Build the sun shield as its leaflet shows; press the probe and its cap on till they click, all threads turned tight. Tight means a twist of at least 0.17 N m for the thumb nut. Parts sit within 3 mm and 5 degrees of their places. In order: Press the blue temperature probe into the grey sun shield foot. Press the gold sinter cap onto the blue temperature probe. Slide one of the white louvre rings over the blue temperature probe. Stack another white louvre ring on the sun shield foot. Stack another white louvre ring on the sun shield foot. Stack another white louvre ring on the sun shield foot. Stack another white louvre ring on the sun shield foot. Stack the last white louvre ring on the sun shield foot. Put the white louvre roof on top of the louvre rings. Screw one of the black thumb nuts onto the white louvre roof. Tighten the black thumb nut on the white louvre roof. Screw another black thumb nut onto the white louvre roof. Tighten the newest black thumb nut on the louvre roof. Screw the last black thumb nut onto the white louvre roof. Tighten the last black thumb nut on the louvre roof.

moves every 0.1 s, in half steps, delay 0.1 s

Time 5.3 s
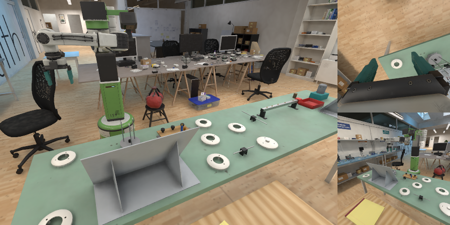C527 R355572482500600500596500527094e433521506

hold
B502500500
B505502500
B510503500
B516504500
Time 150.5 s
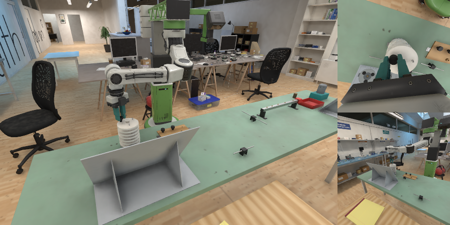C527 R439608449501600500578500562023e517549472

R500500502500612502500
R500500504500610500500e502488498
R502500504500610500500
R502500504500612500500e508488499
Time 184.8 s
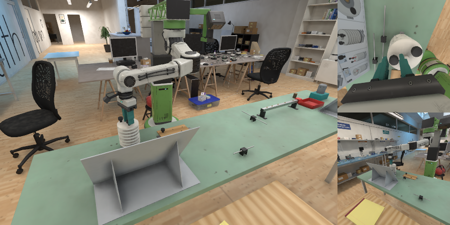C527 R451608441500600501423500564031e527541472

R500500500500392500500
R500500500500390500500e502506502
R500500500500390500500
R500498500500388500500e500502500
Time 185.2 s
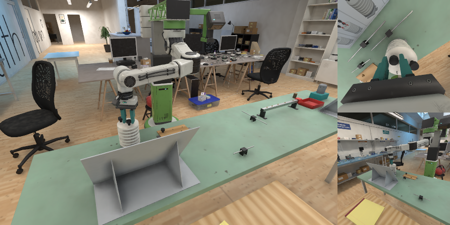C527 R451608441499600501401500488031e527543472

R500500500500388500500
R500500500500388500500
R500500502500388500500e500504500
R498498502500390500500
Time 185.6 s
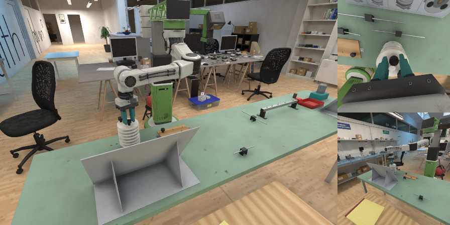C527 R451608441499600500443500418031e527544473

R500498500500390500500
R500500500500388500500e498506500
R500500500502388500500
R498498500502390500500e496506500
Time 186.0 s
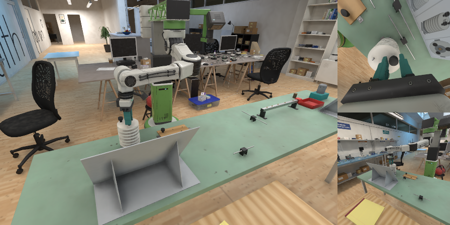C527 R451608441499600500523500403031e527546473

R500500500500388500500
R500500500500388500500e498506500
R500500502500388500500
R500498502500390498500
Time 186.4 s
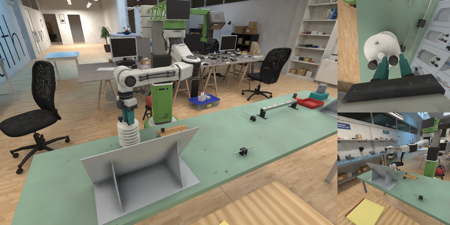C527 R451608440500600499588500452031e527548473

R500500502500390500500e496510500
R500500500500388500500
R502500500500388500500e500508502
R500500500500388500500
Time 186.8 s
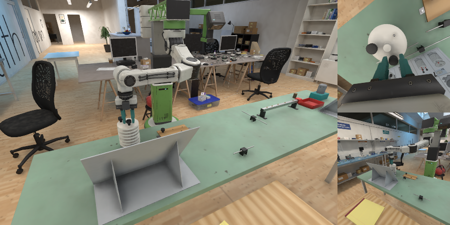C527 R451608441500600500594500533031e527550473

R500498500500388500500e498510502
R500500500500390500500
R500500500500390500500e498512502
R500500500500388500500
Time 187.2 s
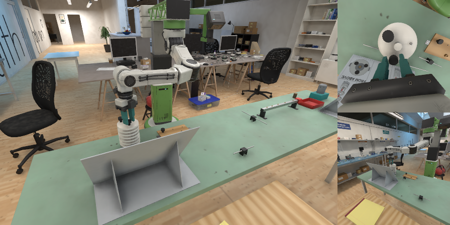C527 R451608441501600500539500592031e526553474

R500498500500388500500e498512502
R500498502500396500469
R500500502500436500500
R500500500500478500500
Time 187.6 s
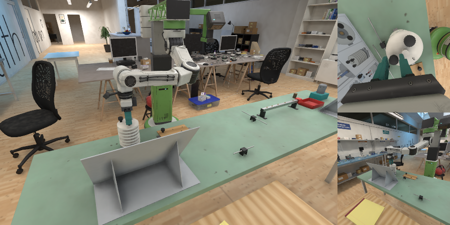C527 R451608441500600501471499596031e526556475

hold
hold
hold
hold
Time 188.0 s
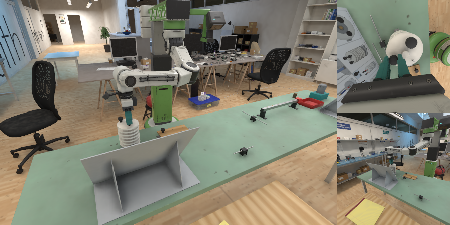C527 R451608441500600501470499595023e526556475

hold
R500500500500546500500
R500500500500592500500e504486498
R500500500498610500500
R500500500498610500500e504480496
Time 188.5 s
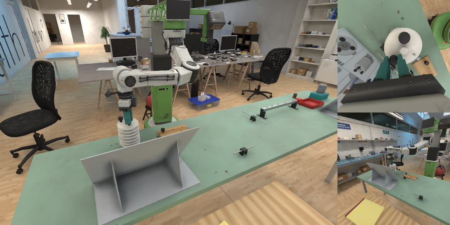C527 R451608441501600501524499597023e526553474

R500498500500612500500
R500498500500612500500
R500498502500612502500e504486498
R500498502500612502500
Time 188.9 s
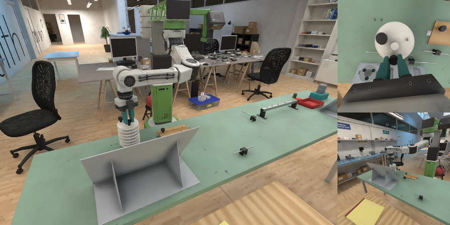C527 R451608440500600500588500548023e526550473

R500498502500612500500
R500498502500610500500e502486498
R500498502500610500500
R502498502500612500500
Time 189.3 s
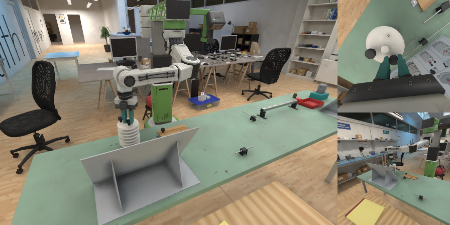C527 R451608440500600500594500467023e527548473

R502498502500612500500e504492500
R502498502500612500500
R502498502500612500500e506486499
R502498502500612500500
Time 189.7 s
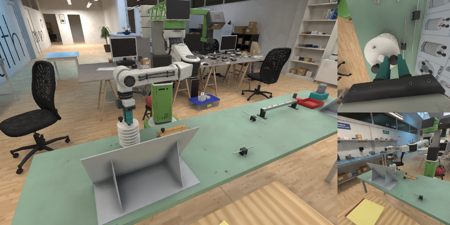C527 R450608441500600500538500408023e527546473

R502498502500610500500
R502498502500610500500e504488500
R502498500500612500500
R502498500500612500500
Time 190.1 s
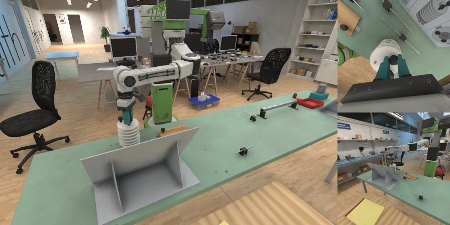C527 R450608441499600500457500410023e527544473

R502498500500612500500e502494500
R502498500500612500500
R502498500500610500500e502492500
R502498500500610500500
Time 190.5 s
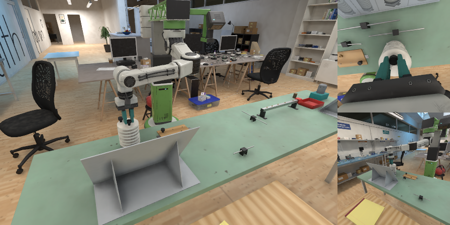C527 R451608441500600501404500472023e527543472

R502498500500612500500e502492500
R502498498500612502500
R502498498500612502500e502492500
R502498498500604502510
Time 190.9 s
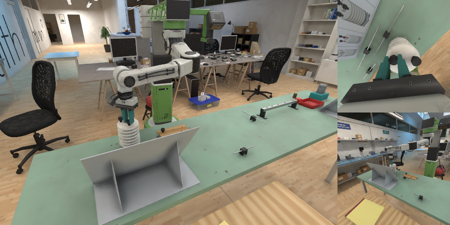C527 R451608441500600501415500553023e526542472

R500498500500564502508
R500498500500522500500
R500498500
R500500500500492502500
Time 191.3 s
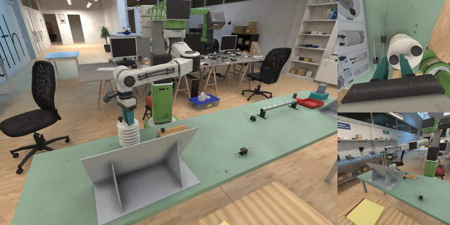C527 R451608441501600501433500575031e526541472

R500500500500454502500
R500500500500412500500e500502500
R498498500500392500500
R498498500500388500500e500502500
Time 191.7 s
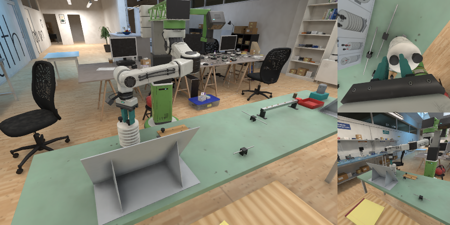C527 R451608441500600501404499529031e527542472

R500500502500388500500
R500498500500388498500e500500500
R500498500500390500500
R500500500500390500500
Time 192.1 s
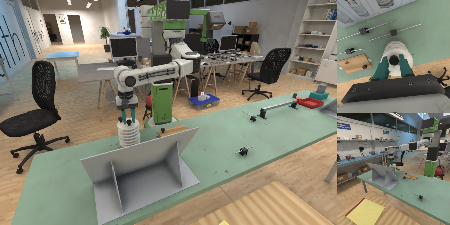C527 R451608441499600500414499448031e527543472

R500500500500388500500e502506502
R498500500500388500500
R500498502500388500500e498506500
R500500502502388500500
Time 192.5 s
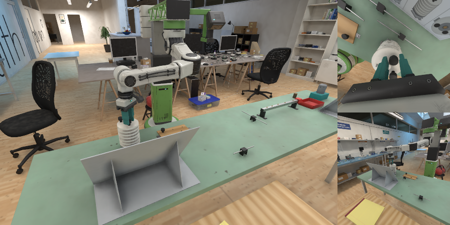C527 R451608441499600500482500402031e527545473

R500498500500390500500e498504500
R500500500500390500500
R500500500500388500500e498506500
R500500500500388500500
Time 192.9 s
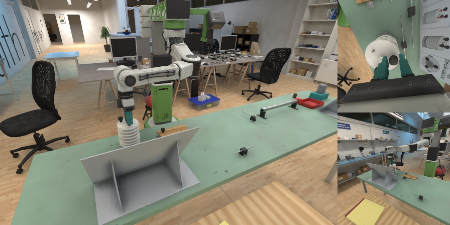C527 R451608441499600499561500421031e527546473

R500498500500390500500e498506500
R500500502502390500500
R500500502502388500500e496508500
R500500500500388500500
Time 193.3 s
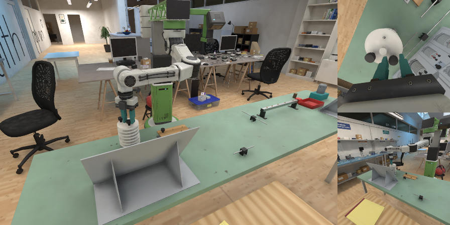C527 R451608441500600500600500492031e527548473

R500498500500388500500
R500500502500388500500e500510502
R500498500500390500500
R500498500500390500500
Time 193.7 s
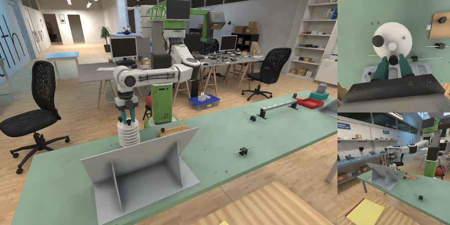C527 R451608441500600500573500568031e527551474

R500500500500388500500e496508500
R500500500500388498500
R500500500500388500500
R500500502500396500469e498518504
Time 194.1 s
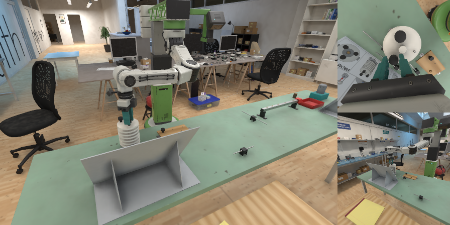C527 R451608441500600500498500600031e526554474

R500498502500436500500
R500498500500478500500
R500500500
hold
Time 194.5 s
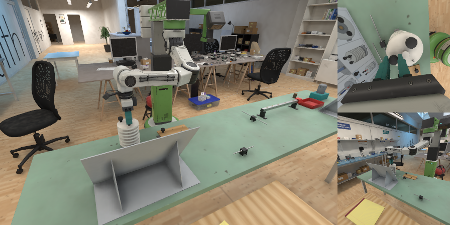C527 R451608441500600501469499595024e526555475

hold
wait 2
R500500500500546500500
R500500500500592500500e502484496
R500500500500610500500
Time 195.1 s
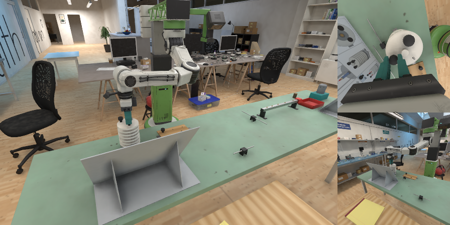C527 R451608441500600501503499600023e526554474

R500500500500612500500e504484498
R500500500500612500500
R500500500500610500500e504484498
R500500502500610500500
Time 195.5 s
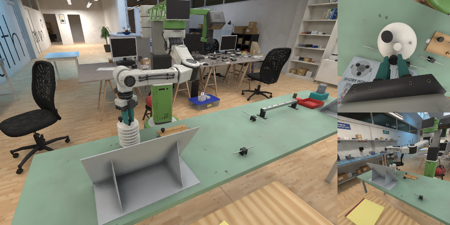C527 R451608440501600500576499565023e526550473

R500500502500612500500
R500500502500612500500e506486499
R500500502500612502500
R500500502500612502500
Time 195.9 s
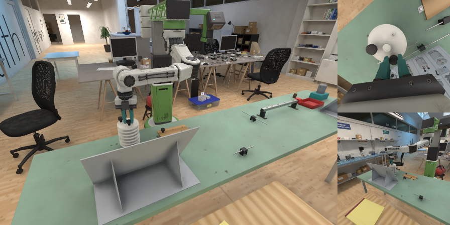C527 R451608440500600500599500487023e527548473

R500500502500612500500e504490500
R502500502500612500500
R502498502500612500500
R502498502500610500500e504492500
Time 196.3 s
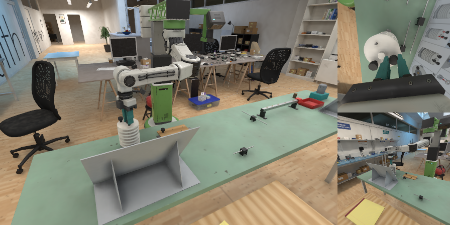C527 R451608440500600499556500417023e527546473

R502498502500610500500
R502498502500612500500e500490498
R502498500500612500500
R502498500500612500500e500488498
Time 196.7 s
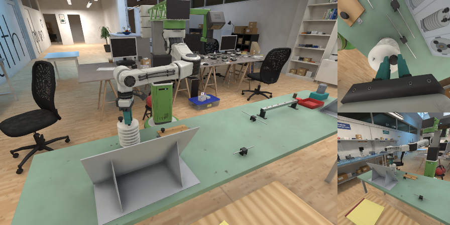C527 R451608441499600500477500403023e527545473

R502498500500612500500
R502498500500610500500
R502498500500610500500e502492500
R502498500500612500500
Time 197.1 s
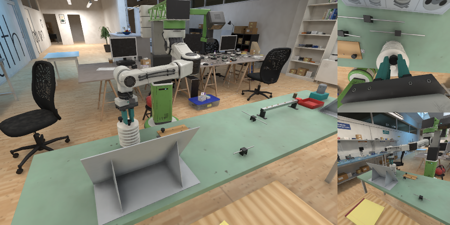C527 R451608441499600500412500452023e527543472

R502498500500612500500
R502498500500612500500e502492500
R502498500500610500500
R502498500500610500500
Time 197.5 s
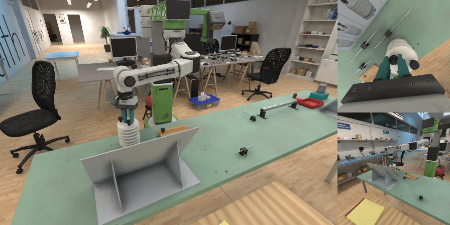C527 R451608441500600501406500533023e527542472

R502498500500604500510e502492500
R500498500500566500508
R500498500500524500500
hold
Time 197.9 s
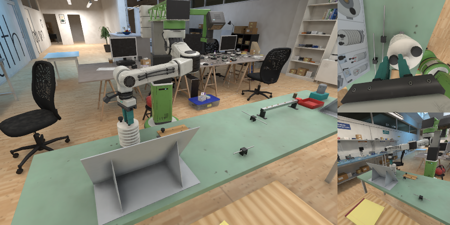C527 R451608441500600501433500575031e527541472

R500500500500492500500
R500500500500452500500
R500500500500412500500e502506502
R500500500500392500500
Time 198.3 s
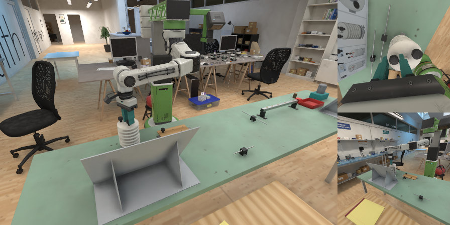C527 R451608441500600501412500548031e527542472

R500498500500388500500e500504500
R500498500500388500500
R500498500500390500500e502498500
R500500502500390500500
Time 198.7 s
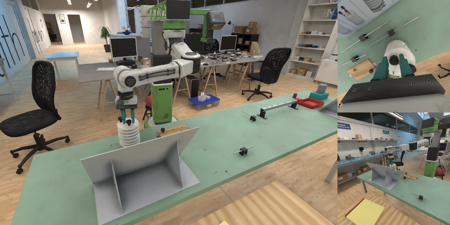C527 R451608441499600501406499467031e527543472

R500500502500388498500
R500500500500388500500e498508500
R498500500500388500500
R500498500500388500500e498506500
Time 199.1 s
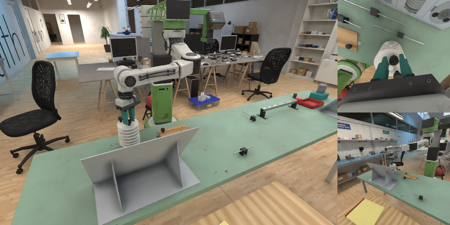C527 R451608441499600500462500408031e527544473

R498500500500390500500
R500500500500390500500e500502500
R500500502500388500500
R500498502500388500500
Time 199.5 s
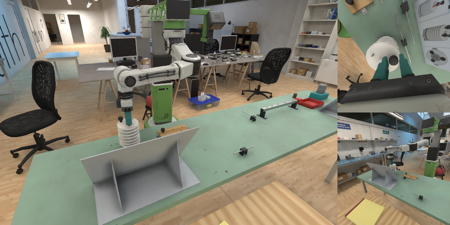C527 R451608441499600499543500410031e527546473

R500498500502390500500e496508500
R500500500502390500500
R500500500500388500500e498506500
R500500502500388500500
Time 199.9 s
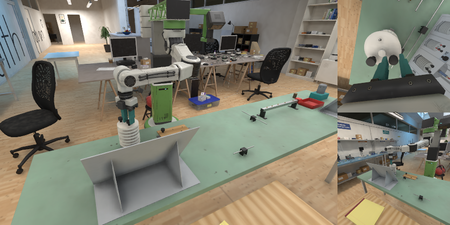C527 R451608441500600500596500471031e527548473

R500498500500388500500
R500498500500388500500e496508500
R500500502500390500500
R500500500500390500500e500508502
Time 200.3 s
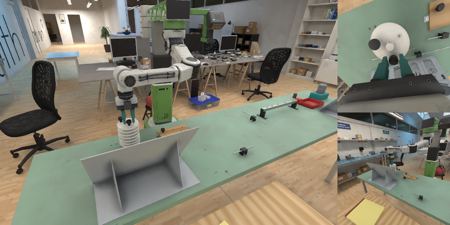C527 R451608441500600500586500552031e527550474

R500500500500388500500
R500498500500388500500
R500500502500388500500e498512502
R500500500500388500500
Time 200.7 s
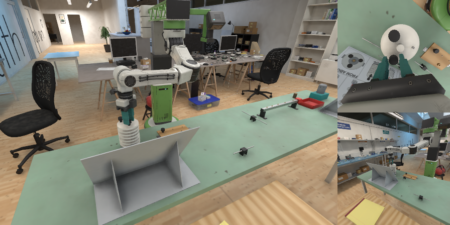C527 R451608441500600500518500598031e526553474

R500498500500398500469
R500500500500436500500
R500500500500476500500
hold
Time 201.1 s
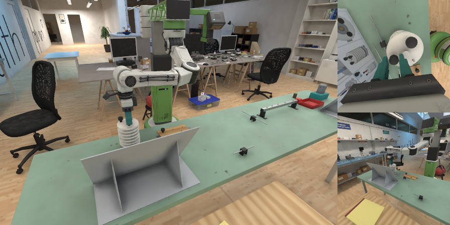C527 R451608441500600501469500595025e526555475

R500498500
hold
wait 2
R500498500500548500500e502484496
R500498500500594500500
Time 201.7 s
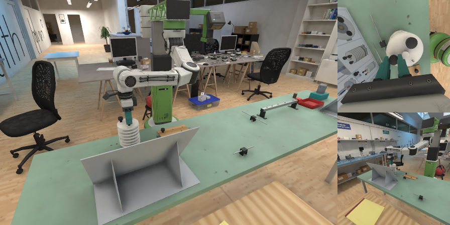C527 R451608441500600501483500598023e526554474

R500498500500610500500
R500498500500610500500e502486498
R500498500500612500500
R500498500500612500500e504482498
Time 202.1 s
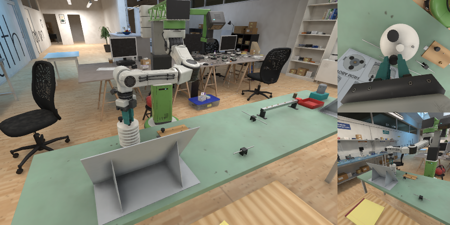C527 R451608440500600500561500579023e526551474

R500498502500610500500
R500498502500610500500
R500498502500612500500e502488498
R500498502500612500500
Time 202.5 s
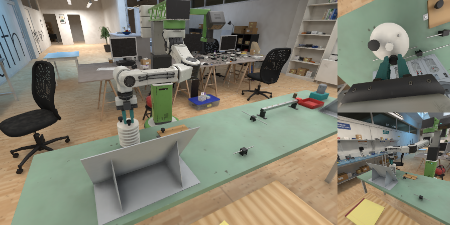C527 R451608440500600500600500508023e526549473

R500498502500612500500e502486498
R500498502500612500500
R502498502500612500500e504492500
R502498502500612500500
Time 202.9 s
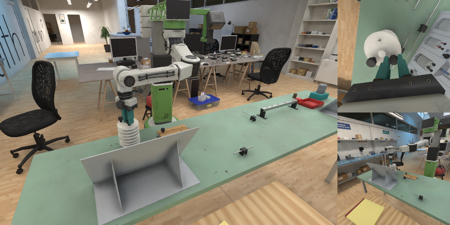C527 R451608440500600499572500431023e527546473

R502498502500612500500e506486499
R502498502500610500500
R502498502500610500500
R502498502500612500500e504490500
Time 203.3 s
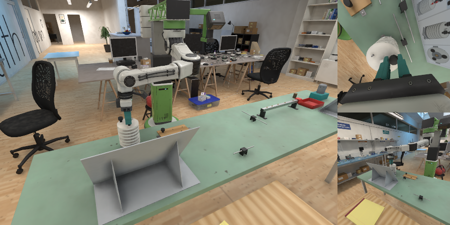C527 R451608441499600499498499400023e527545473

R502498500500612500500
R502498500500612500500
R502498500500612500500e502492500
R502498500500610500500
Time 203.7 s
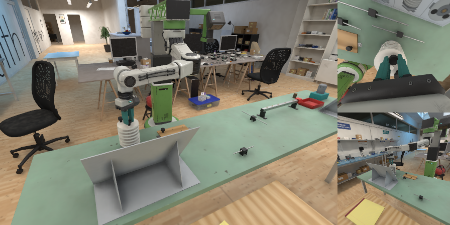C527 R451609441499600500424499435023e527543473

R502498500500610500500
R502498500500612500500e498492498
R502496500500612500500
R502496500500612500500
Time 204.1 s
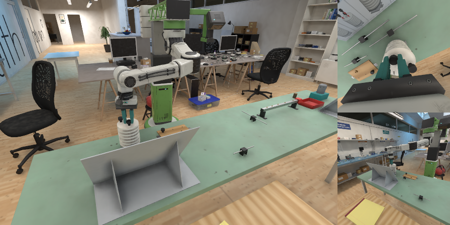C527 R451609441499600501401499513023e527542472

R502496500500612500500e498490498
R502496500500604500510
R500496500500564500508
R500496500500522500500
